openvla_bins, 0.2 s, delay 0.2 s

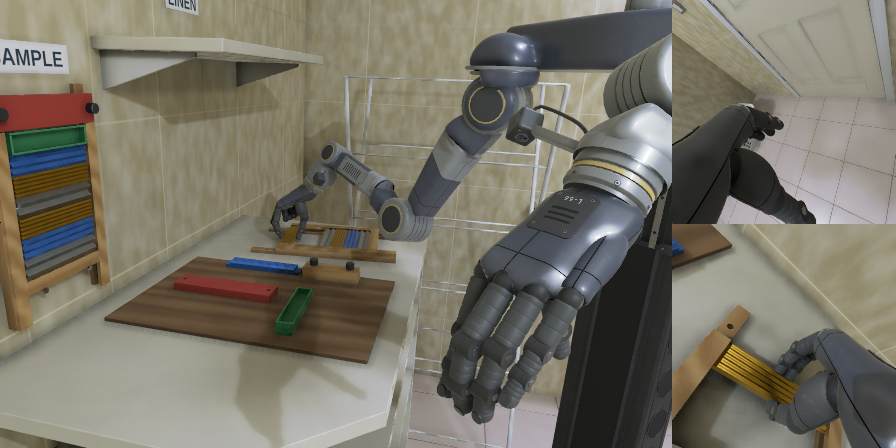R -121 27 1325, -4 96 27, -99 -7 10, 27, tips 15 25 124, 23 67 125, 6 67 125, -10 43 56, -22 42 51. L 134 107 381, -3 96 28, 85 -12 51, 96, tips 15 12 123, 21 -106 124, 4 -106 125, -13 -107 122, -28 -104 102. Base. Camera 426, 4 -96 -28

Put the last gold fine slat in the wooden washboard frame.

134 128 128 128 128 128 33 128 128 128 128 128 128 128 128 128 128 128 128 128 128 128 128 128 128 128 128 128 255 128 128 128 128 128 128 128 128 128 128 128 128 128 128 128 128 128 128
